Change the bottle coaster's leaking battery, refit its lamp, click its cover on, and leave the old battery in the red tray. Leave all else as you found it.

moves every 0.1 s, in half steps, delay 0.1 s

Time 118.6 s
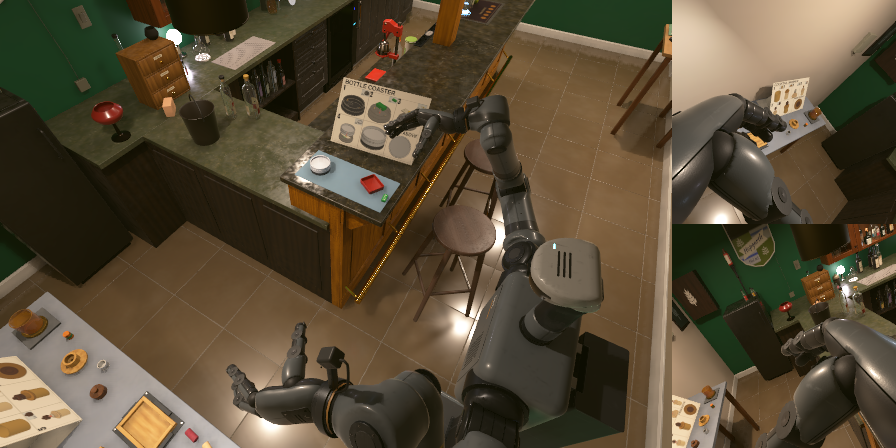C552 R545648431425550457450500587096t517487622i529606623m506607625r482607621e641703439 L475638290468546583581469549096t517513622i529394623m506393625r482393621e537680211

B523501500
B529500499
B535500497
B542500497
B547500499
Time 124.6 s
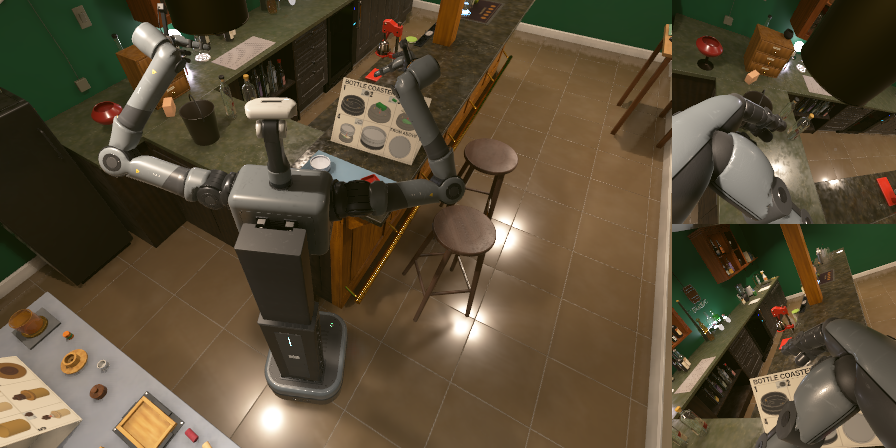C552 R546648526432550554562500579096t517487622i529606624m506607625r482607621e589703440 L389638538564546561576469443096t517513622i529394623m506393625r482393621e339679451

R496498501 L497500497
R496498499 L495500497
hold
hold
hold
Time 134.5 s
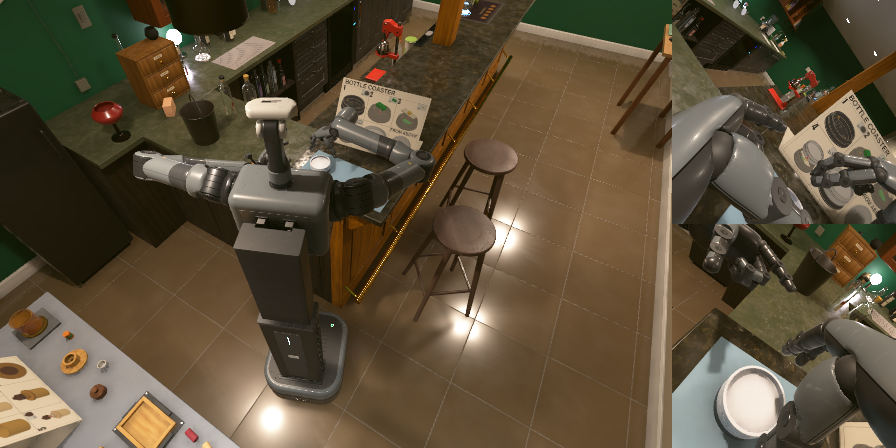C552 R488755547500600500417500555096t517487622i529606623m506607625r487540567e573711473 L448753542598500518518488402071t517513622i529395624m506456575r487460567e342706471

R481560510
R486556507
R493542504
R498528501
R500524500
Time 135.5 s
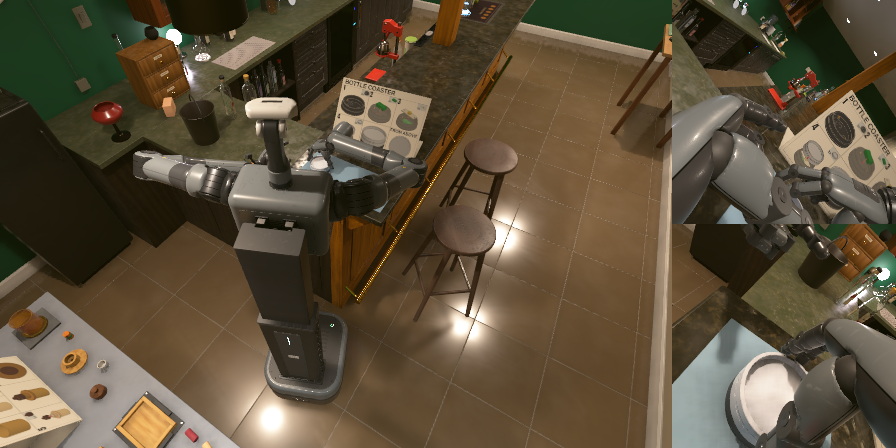C552 R484772549500600500417500555096t517487622i529606623m506607625r487540567e569719475 L448753543598500518518488402071t517513622i529395624m506456575r487460567e342706471

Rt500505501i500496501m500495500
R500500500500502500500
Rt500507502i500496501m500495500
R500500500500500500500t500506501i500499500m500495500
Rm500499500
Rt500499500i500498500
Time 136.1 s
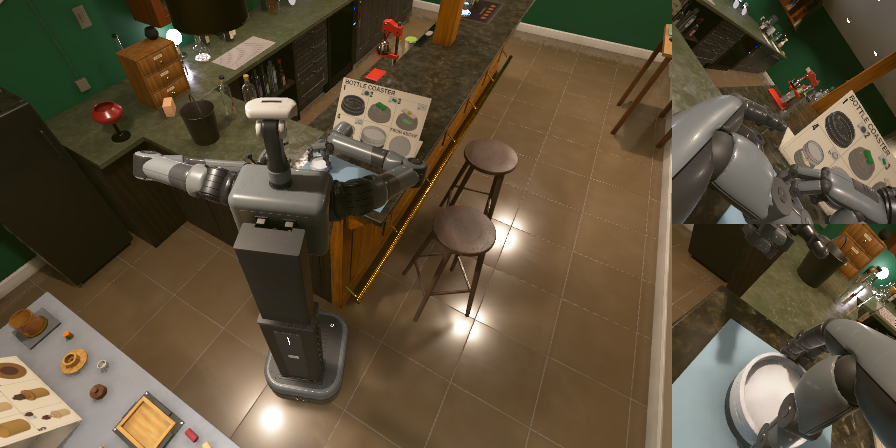C552 R484772549500600500417500556092t517493623i529602624m506602624r487540567e569719475 L448753543598500518518488402071t517513622i529395624m506456575r487460567e342706471

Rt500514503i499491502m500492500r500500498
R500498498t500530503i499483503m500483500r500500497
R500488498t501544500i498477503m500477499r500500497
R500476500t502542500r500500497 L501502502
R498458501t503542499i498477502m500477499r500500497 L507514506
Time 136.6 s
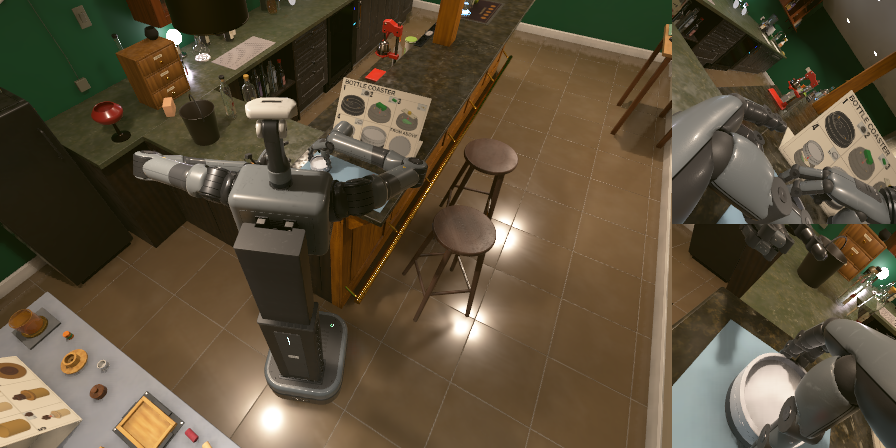C552 R484771549500600500417500556086t515498625i528599625m506600624r487540564e569718475 L448753543598500518518488402071t517513622i529395624m506456575r487460567e342706471

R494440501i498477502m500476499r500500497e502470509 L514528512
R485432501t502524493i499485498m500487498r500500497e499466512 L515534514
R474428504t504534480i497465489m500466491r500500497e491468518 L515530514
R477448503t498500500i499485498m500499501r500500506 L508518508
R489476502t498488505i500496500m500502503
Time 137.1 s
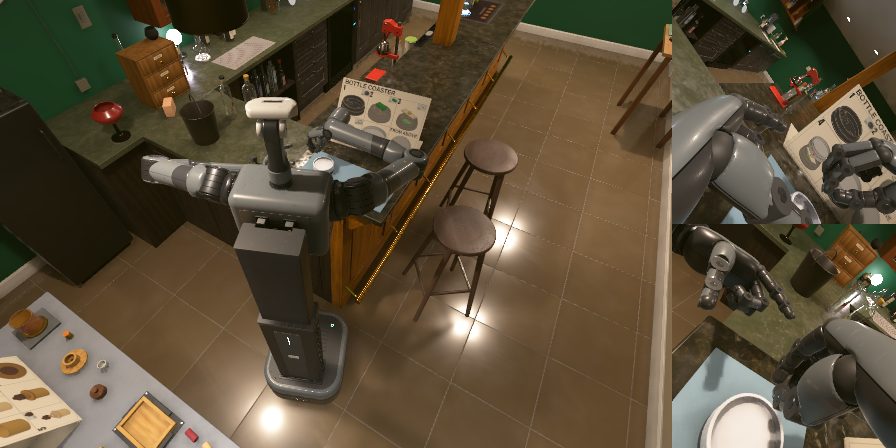C552 R480754550500600500417500556000t519553616i525560623m506560620r487540560e569711477 L452760546598500518517488402071t517513622i529395624m506456575r487460567e345713474

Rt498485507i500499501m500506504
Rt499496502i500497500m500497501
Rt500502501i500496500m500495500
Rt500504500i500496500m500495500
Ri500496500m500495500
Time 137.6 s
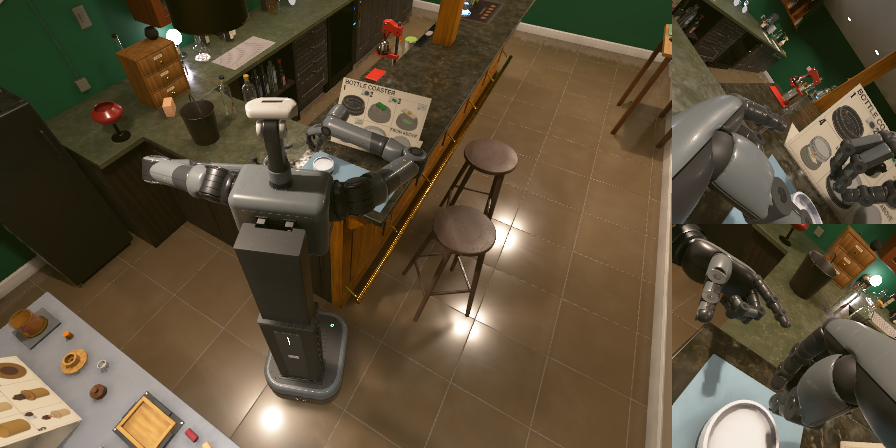C552 R480753550500600500417500556004t517540624i524557624m506564624r487540567e568710479 L452760546598500518518488402071t517513622i529395624m506456575r487460567e345713474

Rt500502500i500496500m500495500
R509500496t500489500i501507500m500501500
R525500490t500483500i501513500m500508500
R534500486t500480500i502517500m500513500
R537500484t500480500i502519500m500516500
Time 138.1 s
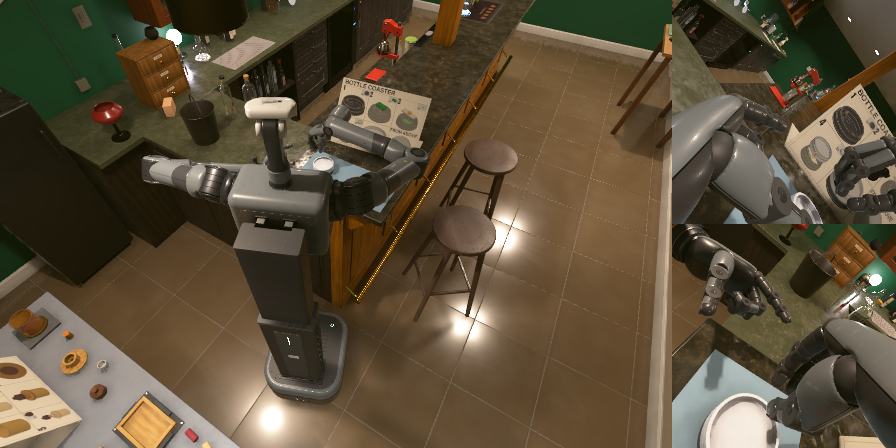C552 R484753548500600500417500556024t517527624i525567625m506568624r487540567e571710475 L452760546598500518518488402071t517513622i529395624m506456575r487460567e345713474

R530498489t500481500i502518500m500517500
Rt500481500i502518500m500518500
Rt500482500i502518500m500518500
Rt500483499i502516500m500518500
Rt500483498i501513500m500517500
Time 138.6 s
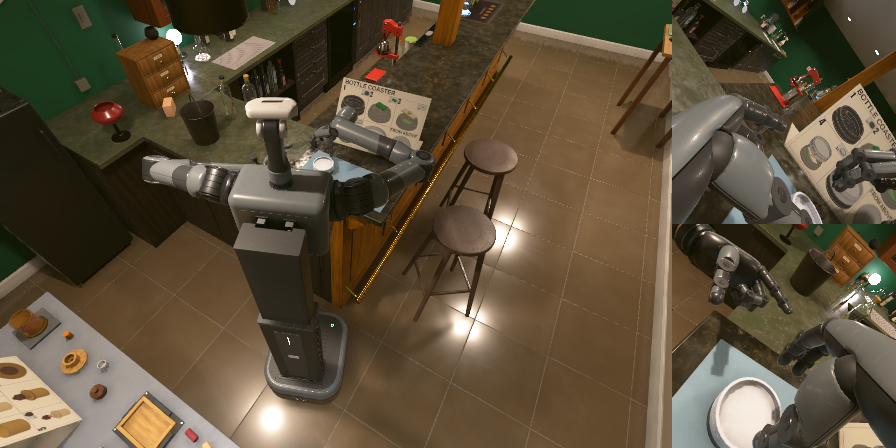C552 R487753547500600500417500556081t517498624i528596625m506596625r487540567e573709473 L452760546598500518518488402071t517513622i529395624m506456575r487460567e345713474

hold
Ri501506499
hold
hold
hold
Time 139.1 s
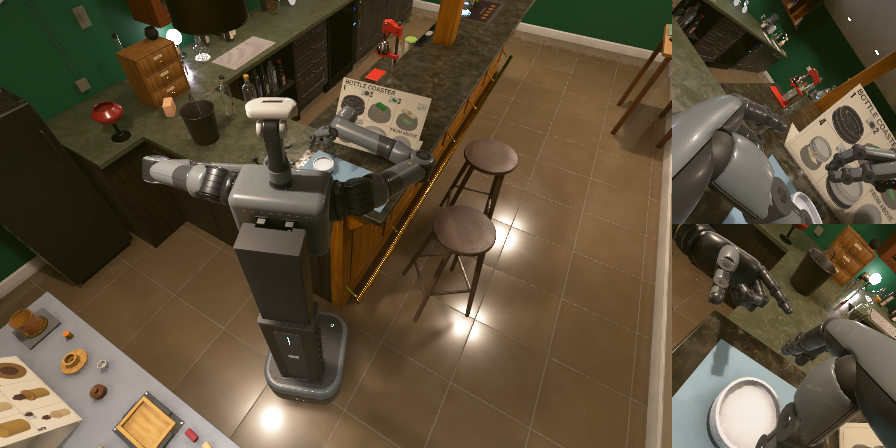C552 R488753547500600500417500556096t517487622i529605624m506607625r487540567e573709473 L452760546598500518518488402071t517513622i529395624m506456575r487460567e345713474

hold
hold
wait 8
R502526500
R502552500
R500564498
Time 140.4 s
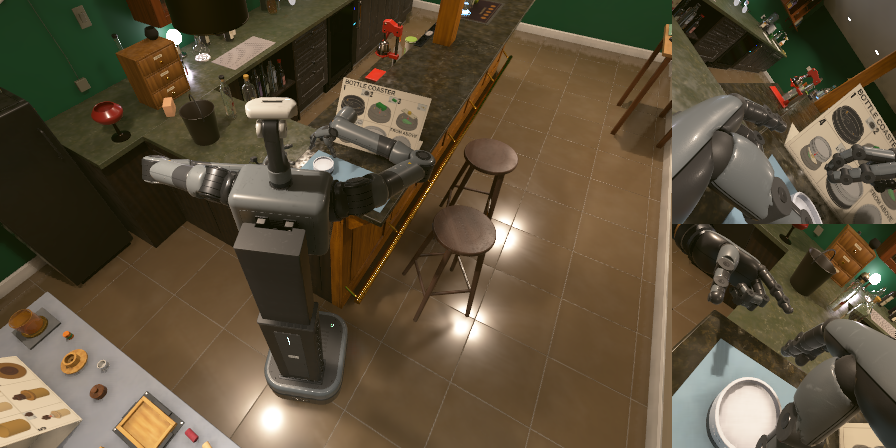C552 R488757547500600500417500556096t517487622i529605624m506607625r487540567e573712472 L452760546598500518518488402071t517513622i529395624m506456575r487460567e345713474

R500562498
R502550500
R502534500
R499526498
R499524498
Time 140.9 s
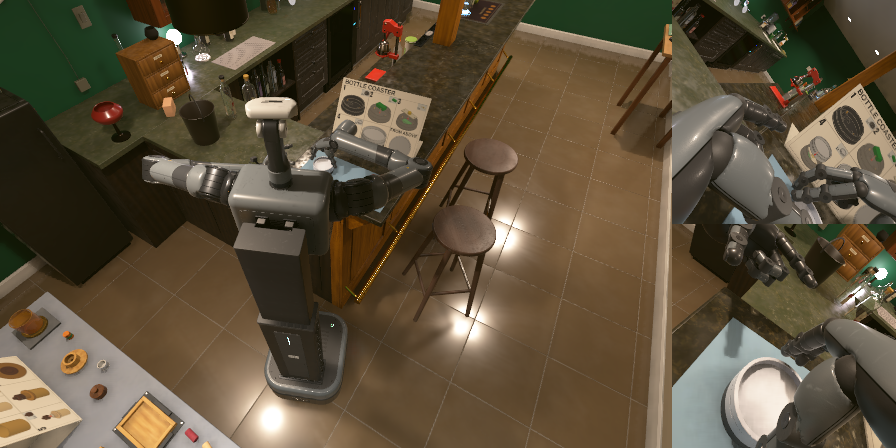C552 R488770547500600500417500556096t517487622i529605624m506607625r487540567e572717471 L452760546598500518518488402071t517513622i529395624m506456575r487460567e345713474

R500514500
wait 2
Ri500502499
hold
Rt500511502i500501500m500495500
Ri500501500
Rt500509501
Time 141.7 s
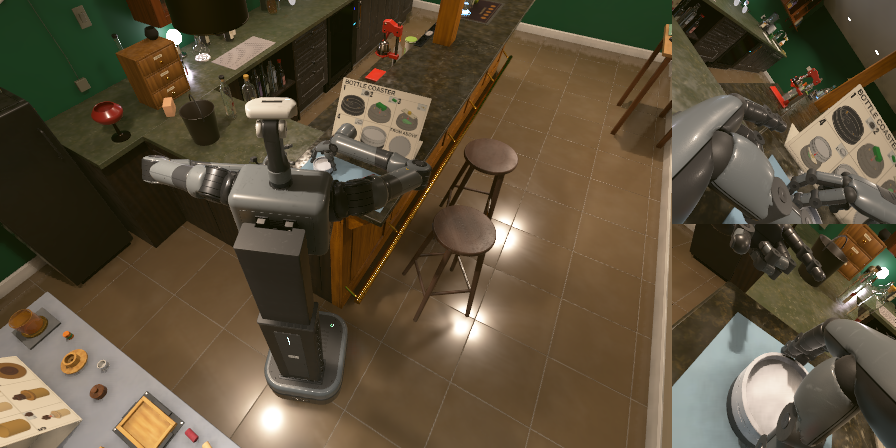C552 R488772547500600500417500556096t517493623i529605624m506605625r487540567e572718471 L452760546598500518518488402071t517513622i529395624m506456575r487460567e345713474

Rt500505500m500501500
Rt500506501i500497501m500496500
R500500500t500523502i499488503m500487501r500500498
Rt502539498i499480504m500478500r500500497
Rt502544496i499479504m500477500
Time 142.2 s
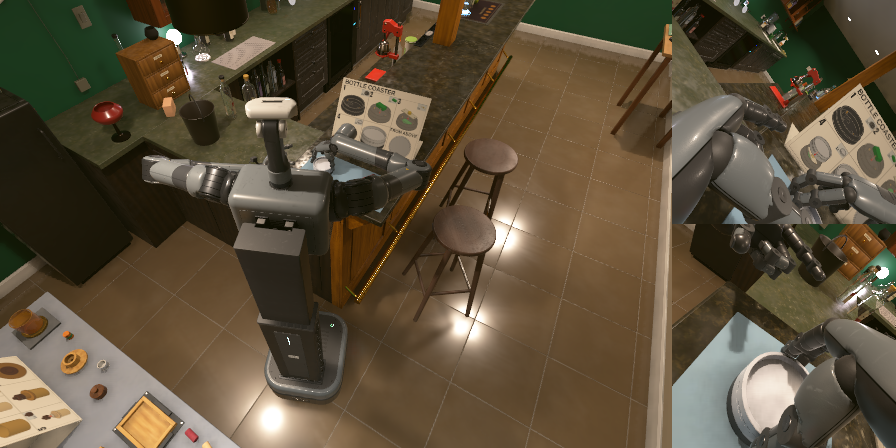C552 R488772547500600500417500556087t517499624i529602625m506602625r487540566e572718471 L452760546598500518518488402071t517513622i529395624m506456575r487460567e345713474

R502496500i499480504r500500497
R502484499i499481503r500500497
R498464500t504544495i499481503
R491442502i499482503r500500497 L502500499
R480430505t506545496i499482503e496466517
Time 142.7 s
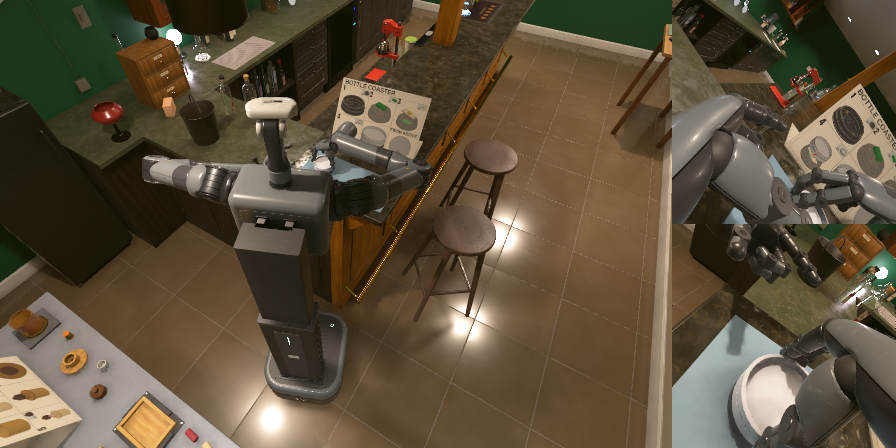C552 R488769547500600500417500556086t515499624i528601625m506601625r487540561e572717471 L452761546598500518518488402071t517513622i529395624m506456575r487460567e345713474

R463426509
R455432514i499482503r500501498 L498498500
R460448513
R475466508
R491484502r500501498
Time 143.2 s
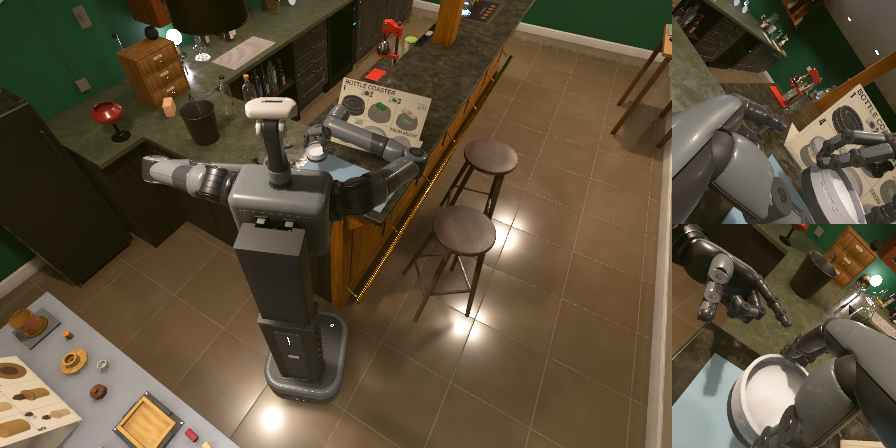C552 R479751550500600500417500556086t516498624i528601625m506601625r487541558e567709479 L452760546598500518518488402071t517513622i529395624m506456575r487460567e345713474

hold
hold
hold
hold
hold
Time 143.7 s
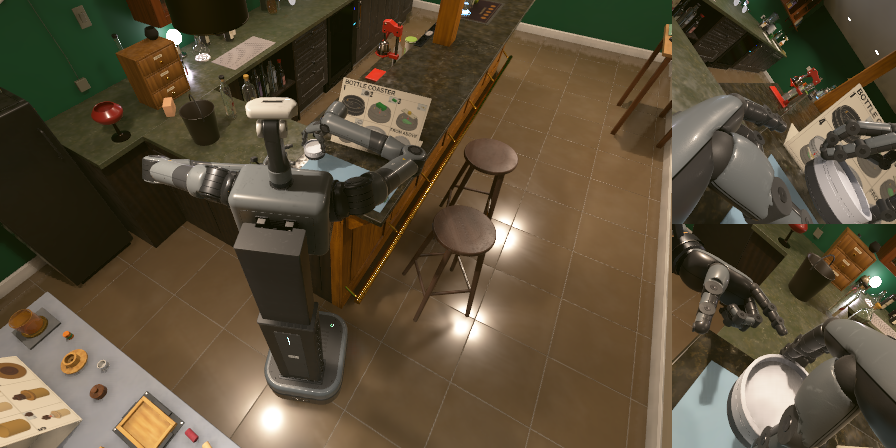C552 R478750550500600500417500556086t516498624i528601625m506601625r486542556e567709480 L452760546598500518518488402071t517513622i529395624m506456575r487460567e345713474

L520502503
L543504508
L559506512
L565504512
L565502512
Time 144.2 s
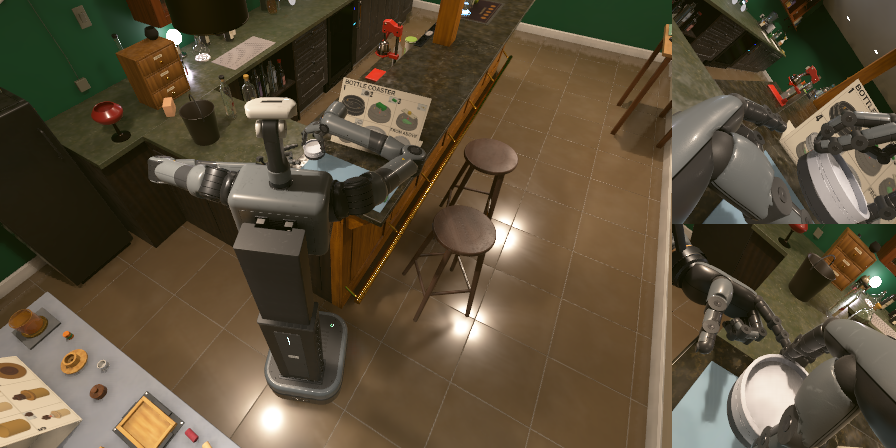C552 R478750550500600500417500556086t516498624i528601625m506601625r486542556e567709480 L459761547598500518518488402071t517513622i529395624m506456575r487460567e349718479

L560500508
L550498508
Rt506545496i499483503m499479499r500501500 L538498505
L528496503
L522496501
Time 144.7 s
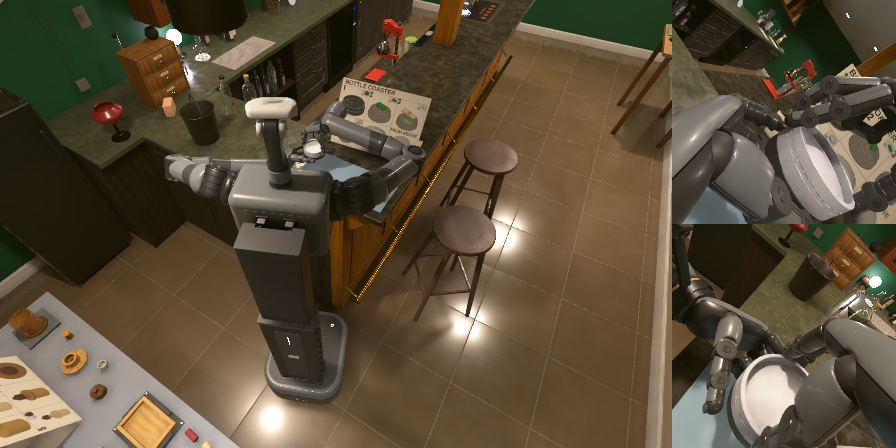C552 R478750550500600500417500556086t516498624i528601625m506601625r486542556e567709480 L474761550598500518517488402071t517513622i529395624m506456575r487460567e357724488

L512496501
L504496501
Lm500500501
L500498500
Lt500497501i499508502
Lt500495501i499510501
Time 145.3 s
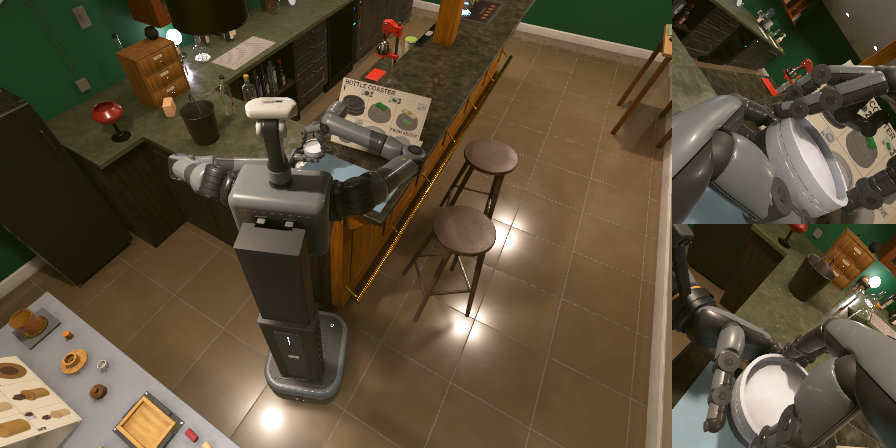C552 R478750550500600500417500556086t518498624i528601625m506601625r486543556e567709479 L477761550598500518518488402071t517513622i529395624m506456575r487460567e359724489

Lt500499500i499508501
Lt500492502i499508502m500500499r500500499
Lt500476504i498523503m500500497r500500497
Lt501459503i497539499
Rt503546495i499484503m499480499 Lt502456501i497544497m500500497r500500497
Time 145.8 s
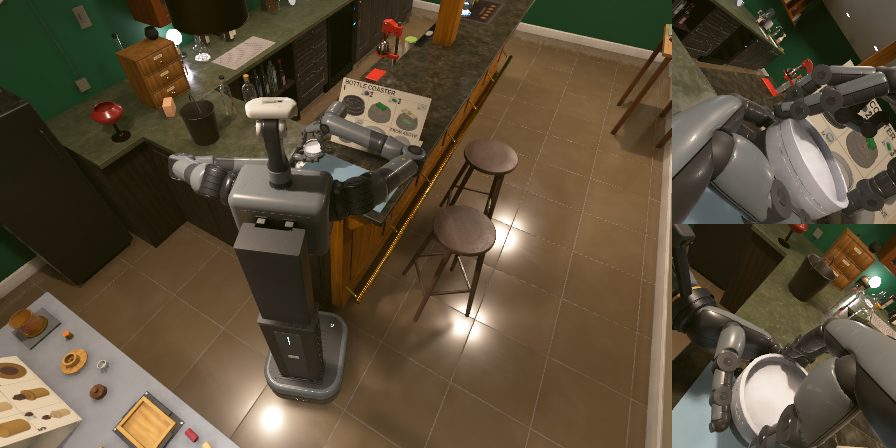C552 R478750550500600500417500556086t518498624i528601625m506600625r486543556e567709479 L477761550598500518518488402062t516508623i528402625m506456574r487460566e359724489

Lt503454501i496546495m500500497r500500497
Li496546494r500500497
Lm500500497r500500497
Lm500500497r500500497
hold
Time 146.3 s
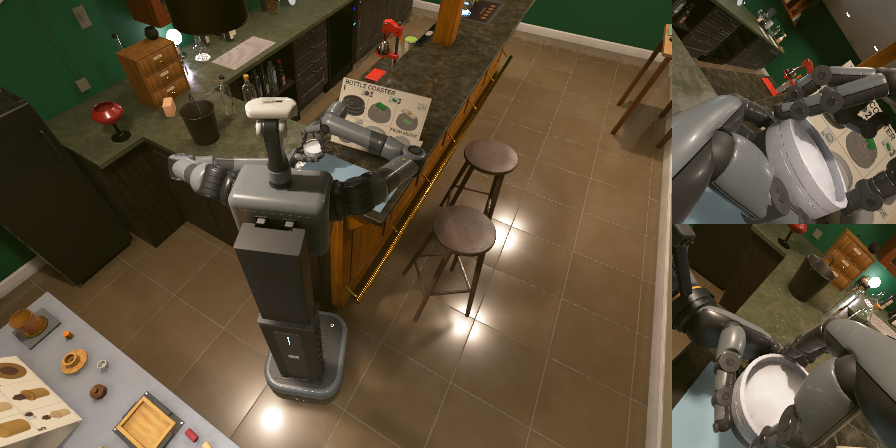C552 R478750550500600500417500556086t517498624i529601625m506601625r486543556e567709479 L477761550598500518517488402059t515506624i528404625m506456572r487460561e359724489

Lt504456500m500500497r500499497
R498494500
R498486500
R498480500 Lm500500497r500499499
R500478500
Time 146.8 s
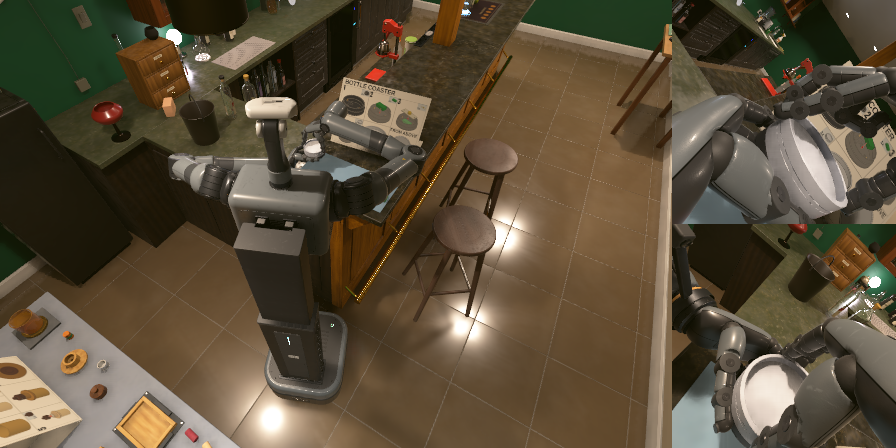C552 R478748550500600500417500556086t517498624i528601625m506601625r486543556e567708480 L477761550598500518517488402059t514505624i528404625m506455570r487459557e359724489

R500482500t504546496i500484503m499479500
R500482500i500484503m499479500 Lt507457500m500500497r500499499
R500482500i500484503m499479500
R500484498i500484503m499479499
R500484498i500485503m499479499 Lt508457500m500500497
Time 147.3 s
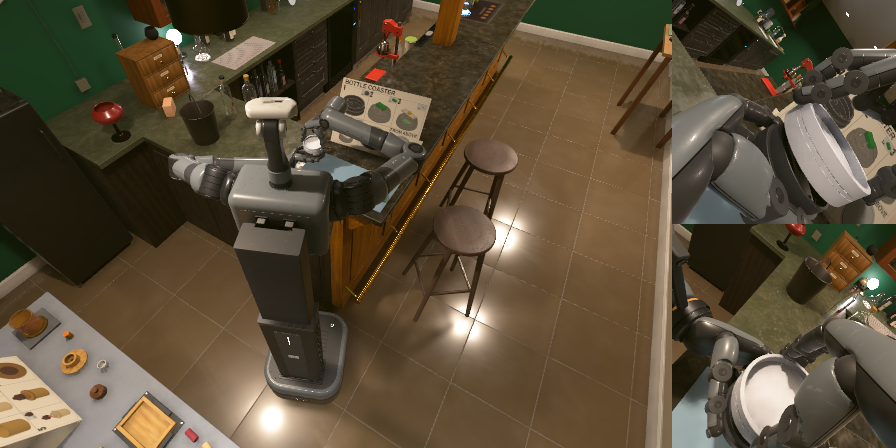C552 R478744550500600500417500556086t517498624i529601625m506601625r486543556e567707480 L477761550598500518518488402059t514505624i528404625m506455567r486457556e359724489

R500484500i500485503m499479499
R500488500i500485503m499479499
Ri500485503m499479499
Ri500485503m499479499
Ri500485503m499479499
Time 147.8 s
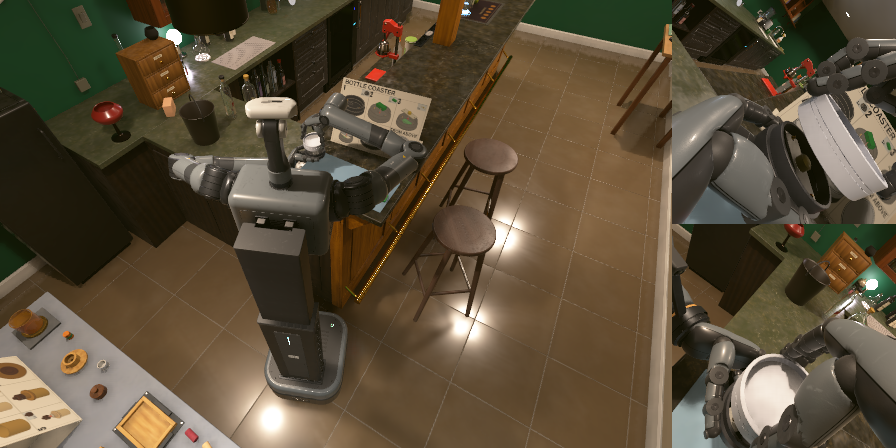C552 R478741550500600500417500556086t517498624i529601625m506601625r486543556e567706480 L477761550598500518518488402060t516505624i528404625m506455564r486457556e359724489

R504500499i500485503m499479499
R527500498500506500500i500485503m499479499
R552500496500514502500i500485503m499479499
R580500493498524501500i500485503m499479499
R599498491498528501500i500485503m499479499e554480437
R607500491498530501500i500485503m499479499
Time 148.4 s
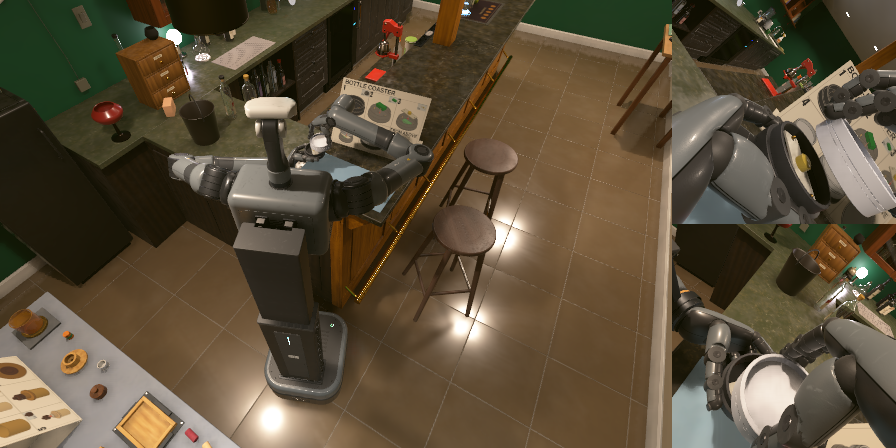C552 R491741549499600499425500566086t517498624i529601625m506601625r486543556e576704470 L477761550598500518518488402060t516505624i528404625m506455564r486457556e359724489

R603506492498530501500i500485503m499479499
R580532495498524501500i500485503m499479499
R554562497498516501500i500485503m499479499
R527588498i500485503m499479499
R508600500i500485503m499479499
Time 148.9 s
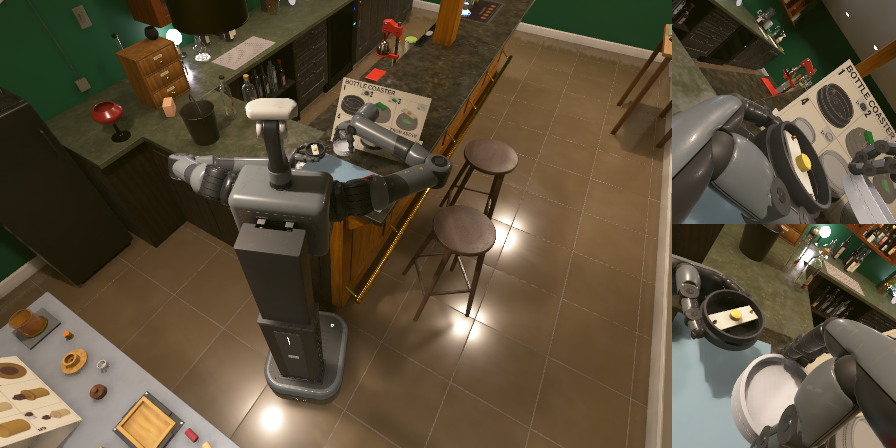C552 R512748547497600498440500580086t517498624i529601625m506601625r486543556e583703458 L477761550598500518517488402060t516505624i528404625m506455564r486457556e359724490

R500600500500500500500i500485503m499479499
R500590500t504546495i500485503m499479499
R498566500i500485503m499479499
R500544500i500485503m499479499
R499528498i500485503m499479499
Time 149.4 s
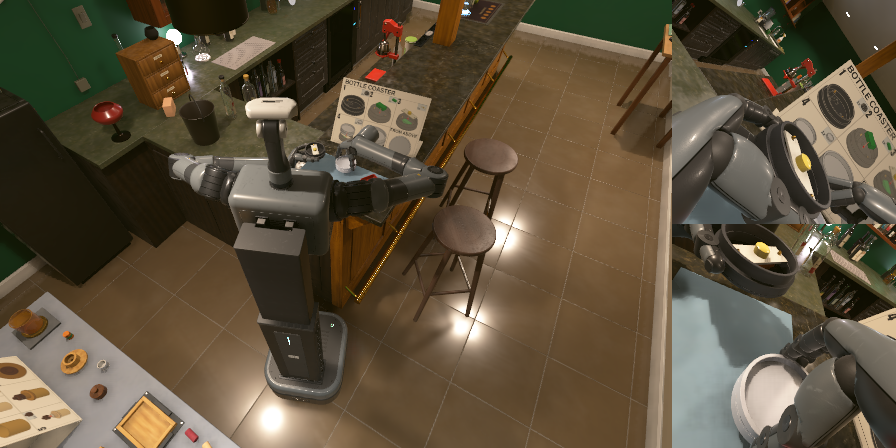C552 R513773548497600497440500580086t517499624i529601625m506601625r486543556e582715457 L477761550598501518518488402060t516505624i528404625m506455564r486457556e359724490

R500518498i500485503m499479499
R500508500i500486503m499479499
Ri500486503m499479499
Ri500485503m499479499
Ri500485503m499479499
R500502500t502534499i500489502m499484500
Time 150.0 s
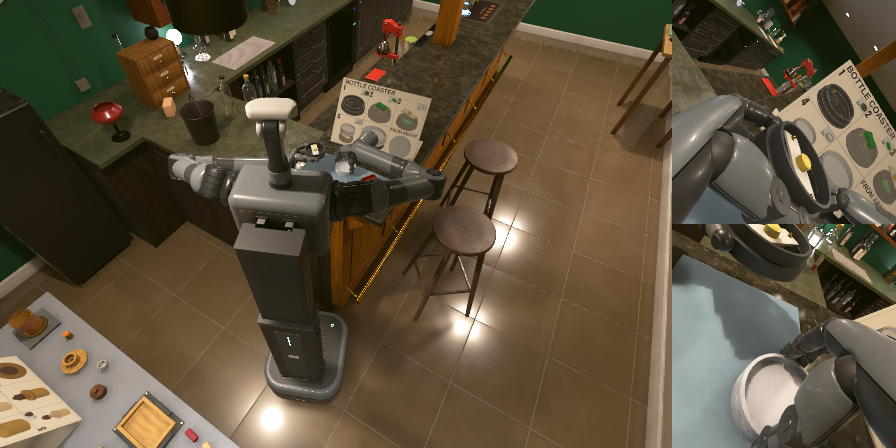C552 R513776547497600498440500580087t517498624i529601625m506601625r486543556e582716457 L477761550598500518518488402060t516505624i528404625m506455564r486457556e359724490

Rt501512501i500497501m500495500
R500500500500502500500t500499500i500501500m500501500
Rt500499500i500501499m500501500
Rt500499500i500502499m500501500
Rt500499500m500502500
R500496498m500503500
R500478498t501501501m500501500
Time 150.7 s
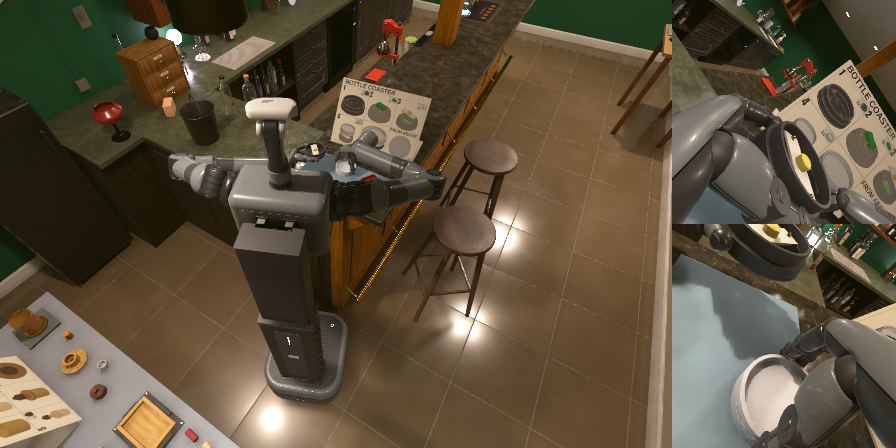C552 R513776548497600498441500581092t516495623i529601625m506603625r486543556e582716457 L477761550598500518518488402060t516505624i528404625m506455564r486457556e359724490

R500456500i500504499e506472501
R500432500t501500500
R499416498t500495499r500498504
R500402498m500501500r500497506
R496398499500498500500t500495499r500498507 Lt507457501i496547494
